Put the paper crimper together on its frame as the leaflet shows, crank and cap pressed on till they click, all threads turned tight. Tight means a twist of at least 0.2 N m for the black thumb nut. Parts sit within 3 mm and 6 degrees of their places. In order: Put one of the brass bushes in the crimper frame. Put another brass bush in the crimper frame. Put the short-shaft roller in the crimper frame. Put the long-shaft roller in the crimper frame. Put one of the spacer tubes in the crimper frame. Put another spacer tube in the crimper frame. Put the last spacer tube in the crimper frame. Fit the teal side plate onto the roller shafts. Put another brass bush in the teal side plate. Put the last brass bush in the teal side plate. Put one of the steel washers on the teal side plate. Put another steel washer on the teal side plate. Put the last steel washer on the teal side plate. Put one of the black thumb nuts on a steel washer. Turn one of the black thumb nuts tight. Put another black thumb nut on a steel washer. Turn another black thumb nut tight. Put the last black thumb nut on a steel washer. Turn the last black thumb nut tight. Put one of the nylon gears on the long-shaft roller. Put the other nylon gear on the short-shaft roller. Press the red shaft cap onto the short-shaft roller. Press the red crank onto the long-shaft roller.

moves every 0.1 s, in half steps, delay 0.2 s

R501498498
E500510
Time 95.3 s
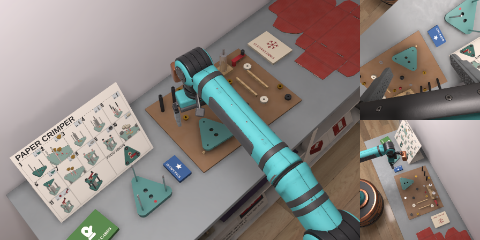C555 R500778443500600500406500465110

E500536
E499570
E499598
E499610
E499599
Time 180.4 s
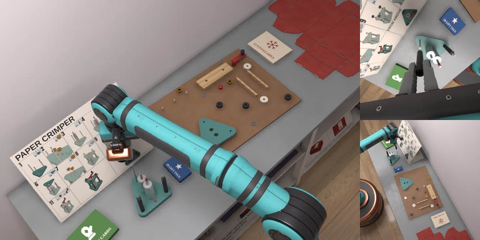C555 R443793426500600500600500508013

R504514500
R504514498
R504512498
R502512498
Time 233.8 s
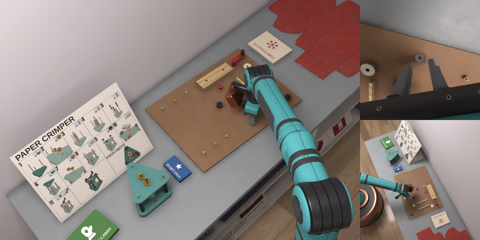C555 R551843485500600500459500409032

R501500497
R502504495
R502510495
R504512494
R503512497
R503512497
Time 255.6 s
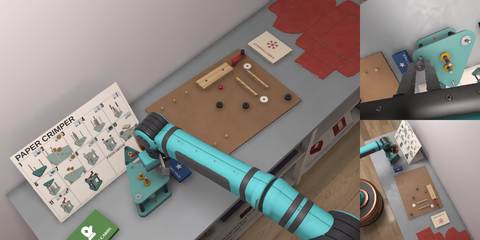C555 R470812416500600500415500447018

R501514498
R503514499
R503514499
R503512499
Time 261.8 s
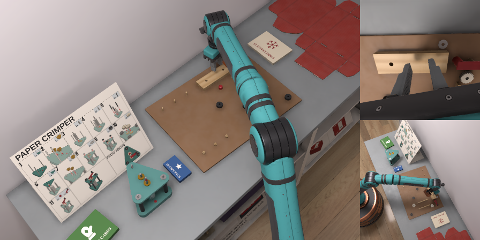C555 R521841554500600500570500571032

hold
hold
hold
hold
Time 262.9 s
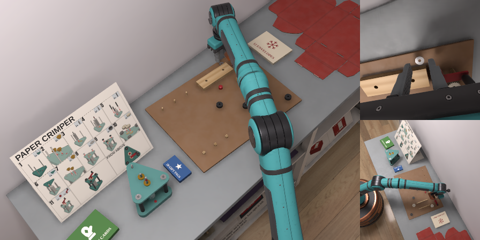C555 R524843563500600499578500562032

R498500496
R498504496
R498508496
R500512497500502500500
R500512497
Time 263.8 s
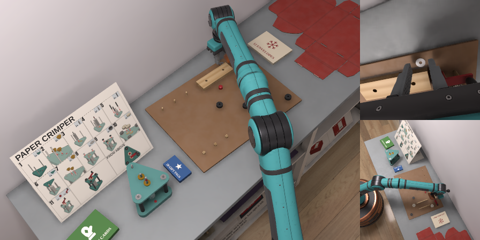C555 R524847562500600499579500562032

R500512497
R498514499
R498514499
R498514499
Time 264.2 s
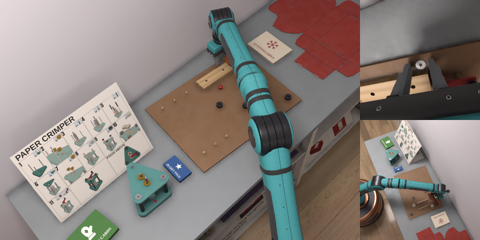C555 R524849562500600499579500562032

R500512497
R500508497
R500496497
hold
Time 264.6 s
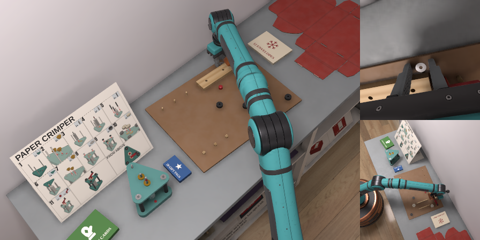C555 R524850562500600500579500562032

hold
hold
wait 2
R498496499500500500497
R498498499500500500496
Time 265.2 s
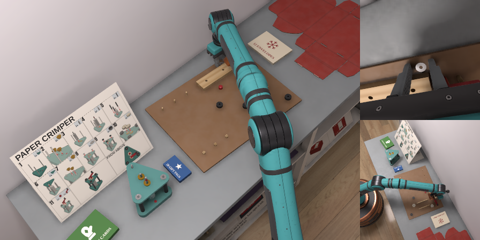C555 R524850562500600499579500562032

R498498499500500500497
hold
R501496498500500500497
hold
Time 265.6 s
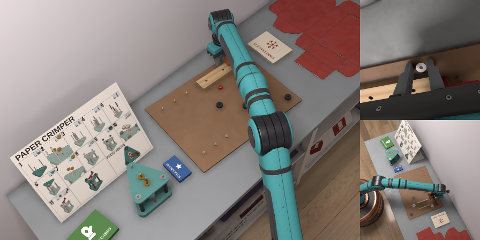C555 R524850562500600499579501562023

R501496498500500500497
R500498497
R500498497500500500497
hold
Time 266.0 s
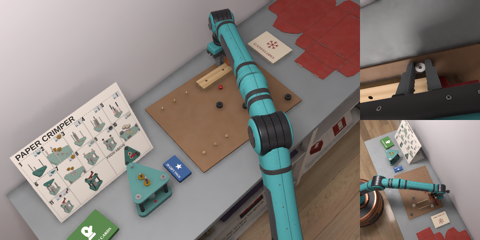C555 R524850563500600499579501562020

hold
R500498497500500500497
hold
hold
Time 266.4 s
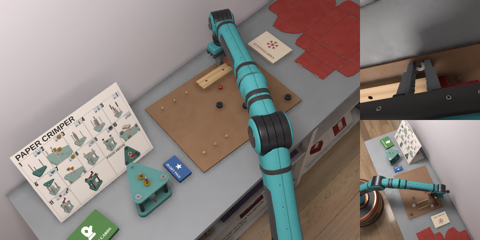C555 R524850562500600499579501562018

R500476497500500500496
R495454493500500500509
R482430471
R464420442500498500500
R444422406500494500500
R430430379500490500500
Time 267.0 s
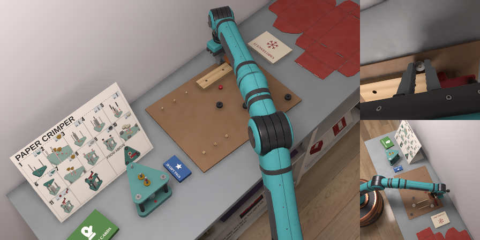C555 R523844561500600499579501562018

R420446362500488500500
R416454356500486500500
R414460354500484500500
R414462352500482500500
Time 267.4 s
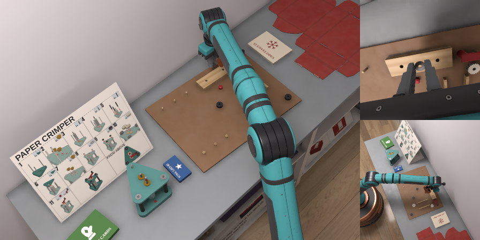C555 R512834542500600499576500565018

R413464352499482501500
R414464353499480501500
R415464353499480501500
R415464353499478501500
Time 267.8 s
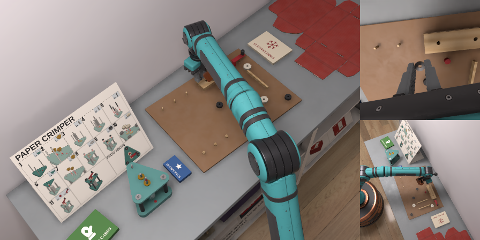C555 R498828519500600500569500572018

R415464351498478501500
R414464353498478501500
R414466354498480501500
R416466354498480501500
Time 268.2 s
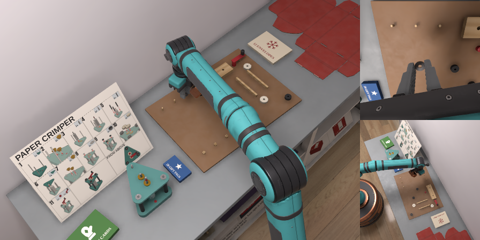C555 R484823496500600500560500580018

R414464353498480501500
R416464352500478500500
R415464353500480500500
R414464353498480501500
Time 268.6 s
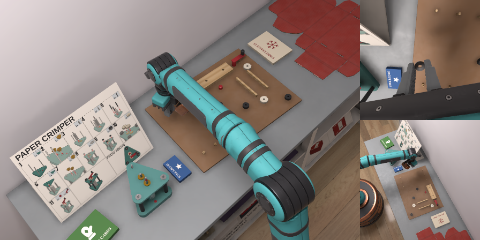C555 R470818473500600500551500586018

R414464355498482501500
R417464356498484501500
R420466363498486501500
R429468374499488503500
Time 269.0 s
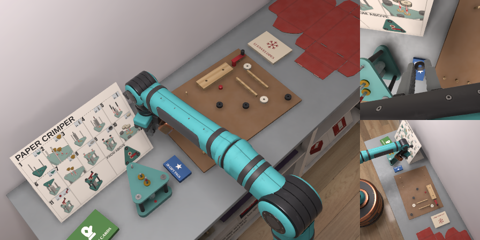C555 R457813450501600500541500591018

R441474397499490503500
R455480421
R472486451
hold
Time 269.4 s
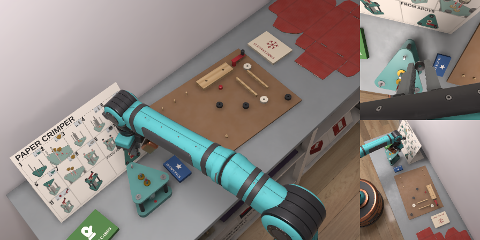C555 R445808430500600500535500594018

hold
hold
hold
hold
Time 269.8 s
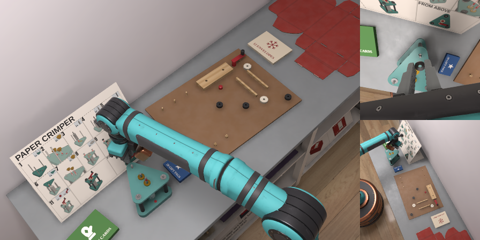C555 R442807426500600499535501594018

hold
hold
R504496500
hold
hold
R504498499
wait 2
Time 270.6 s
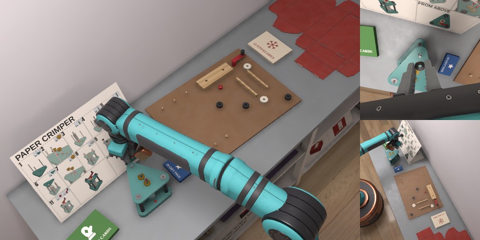C555 R443807426500600499535501594018

R503500497500500500507
R503504497
R503508497
R503510497
R503512497
R503512497
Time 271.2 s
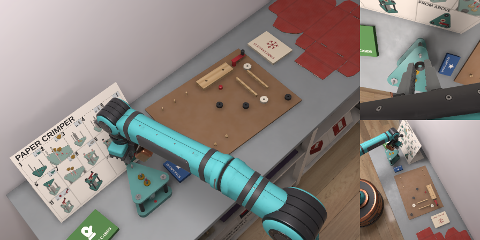C555 R443808426500600499535501594018

R504512499
R502512499
R502514499
R502514499
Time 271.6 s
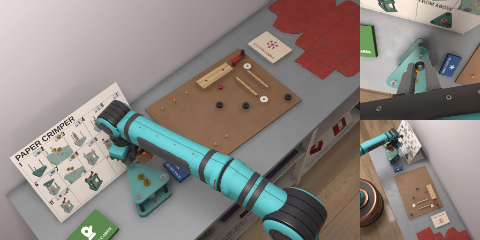C555 R443811426500600499535501594018

R504514499
R504512499
R504512499
R501512497
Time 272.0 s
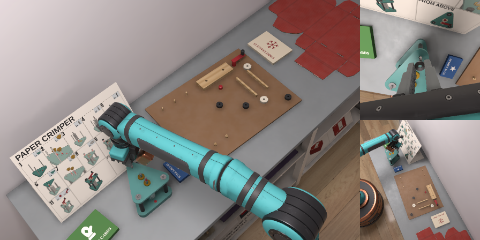C555 R443813426500600499535501594018

R501512497
R502512499
R502512499
R504512499
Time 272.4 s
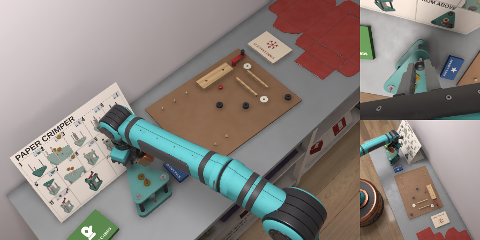C555 R443816426500600499535501594018

R504514499
R504512499
R502512499
R502512499
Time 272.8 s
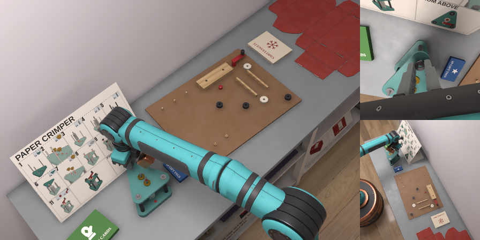C555 R443819426500600499535501594018

R502496499
hold
hold
hold
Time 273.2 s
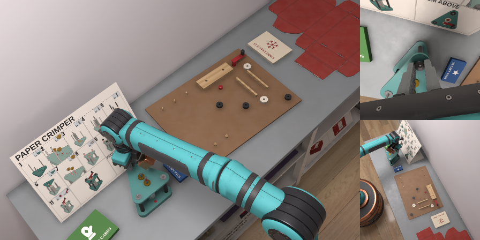C555 R443820426500600499535501594018

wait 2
R501498497500500500505
R501504497
R501508497
R502512499
R502498499
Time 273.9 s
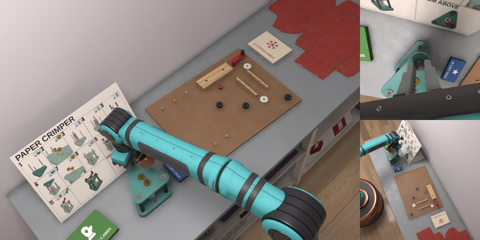C555 R443819426500600500535500594018

hold
hold
hold
hold
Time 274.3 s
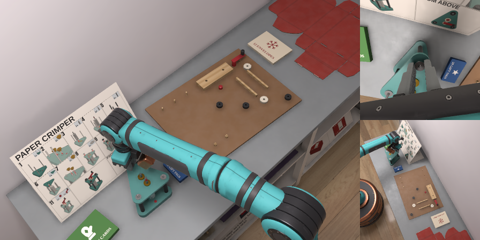C555 R443819426500600499535501594018

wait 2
R502498499
hold
R499498498
R500498496
hold
R502498495
hold
R505498496
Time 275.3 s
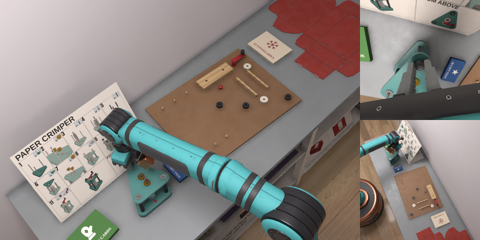C555 R443819426500600500535500594018

hold
R504498499
hold
R502496499
R500496500
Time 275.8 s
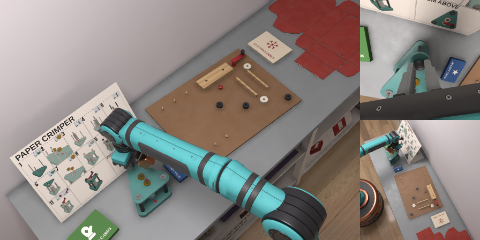C555 R443819426500600500535500594018

hold
R501498497
hold
hold
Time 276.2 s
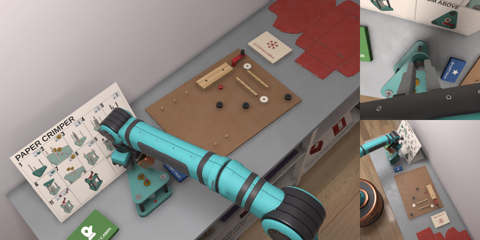C555 R443819426500600500535500594018

R503498497500500500504
R503502497
R503506497
R501510497
R501514497
R501512497
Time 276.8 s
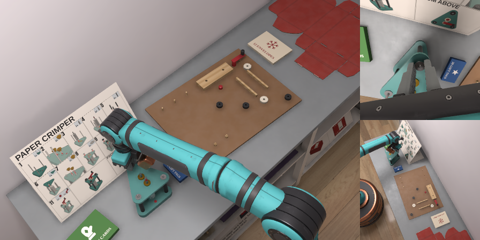C555 R443820426500600500535500594018

R503508497
hold
hold
hold
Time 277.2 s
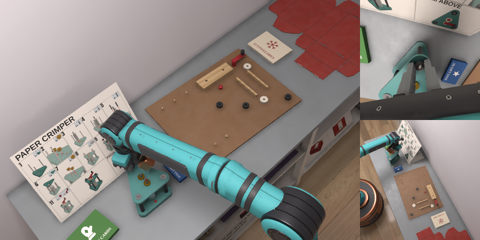C555 R443822426500600500535500594018

R502496499
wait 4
R504498499500500500510
R504498499500500500509
hold
hold
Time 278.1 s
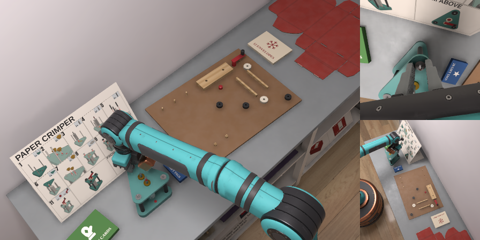C555 R443822426500600499535500594027

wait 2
R501476497
R505458502501498502500
R525446523501494502500
R552454549500486500511
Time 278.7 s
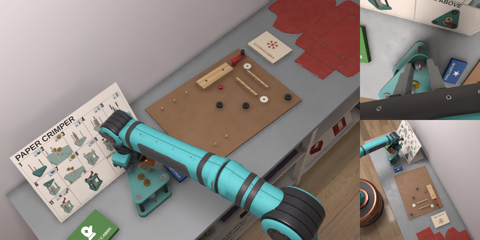C555 R443820426500600499534500594027

R580476580500466500500
R599498600500444500500
R607518608500424500500
R608528610500410500500
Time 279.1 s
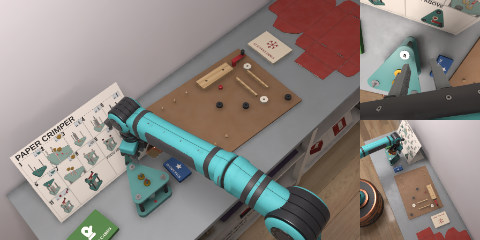C555 R455815438500600499515501599038

R604534605500402500500
R601536599502398500500
R596534593502398500500
R593534590502398501500
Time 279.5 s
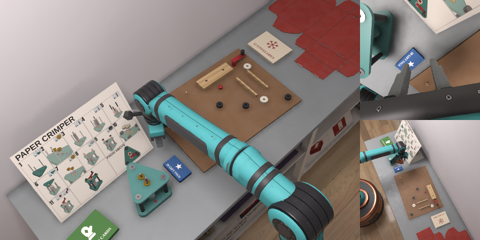C555 R471821455500600499463501593038

R590532590502398501500
R588532588502396501500
R587532589503396500500
R589532587503396500500
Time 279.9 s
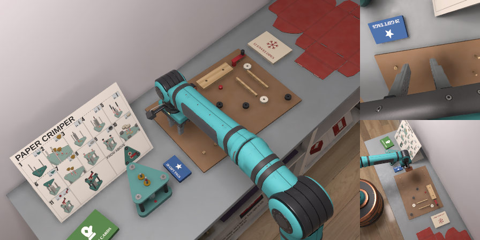C555 R483825468500600499423501564038

R592532591502398499500
R593532595502398499500
R598536600502398499500
R602538602500400500500
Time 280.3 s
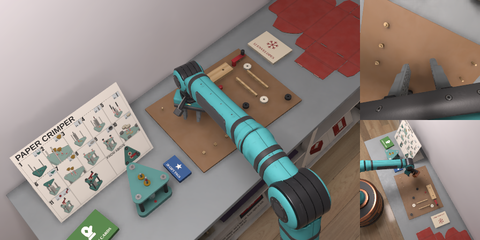C555 R497831482500600499401500513038

R601536599500410500500
R593534591500424500500
R578528577502444501500
R560522559502460501500
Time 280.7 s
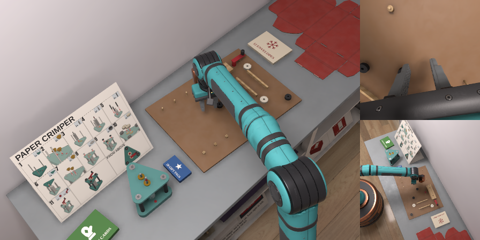C555 R513837498500600499407500462038

R538512537
R520504518
hold
hold
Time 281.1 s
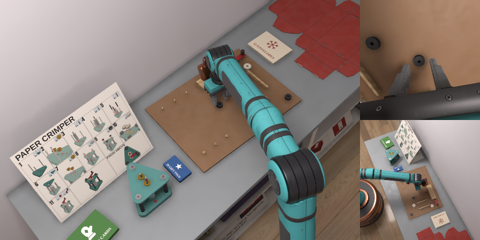C555 R520840506500600499415499447038

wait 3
R499498497
R498498496
R498498496500498500500
hold
hold
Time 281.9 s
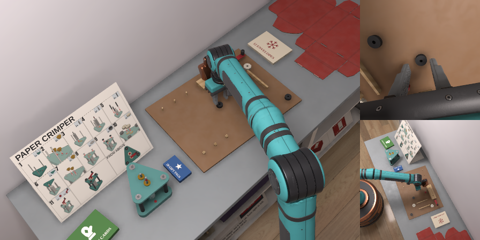C555 R521840506500600499415500447038

hold
R499512502
R498528503
R498542503
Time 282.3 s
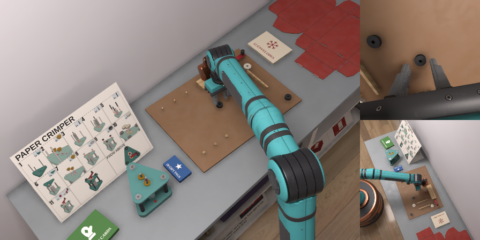C555 R520840506500600499416500446038

R497548501
R498542499
R499532497
R500518500
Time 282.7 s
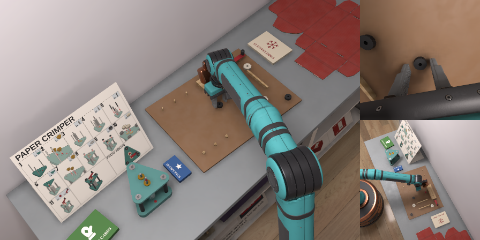C555 R520848506500600499416500446038

hold
hold
hold
R499498497500500500483
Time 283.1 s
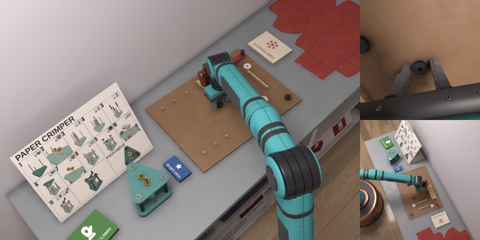C555 R520850507500600499416500446038

hold
hold
hold
hold
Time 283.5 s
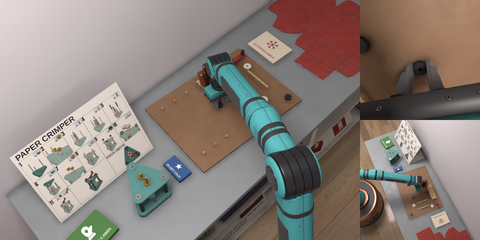C555 R520850507500600499416500446024

hold
R490488482500492500496
R477478462500480500509
R460464433500462500500
R445452411500444500500
R432442392500424500500
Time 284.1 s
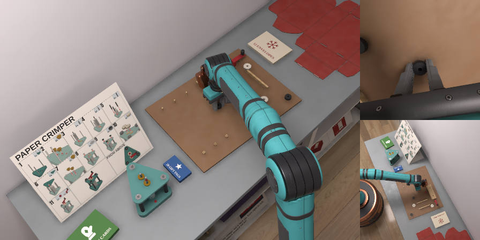C555 R517848502500600499421500439024

R425438383499408501500
R424438382499398501500
R427438385499394503500
R430442389499394503500
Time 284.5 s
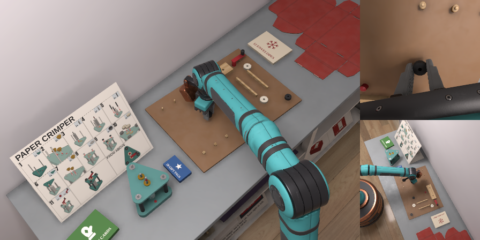C555 R506839485501600500456500410024

R435444395499394503500
R437446399498392500500
R439448401498392500500
R440450403498392502500
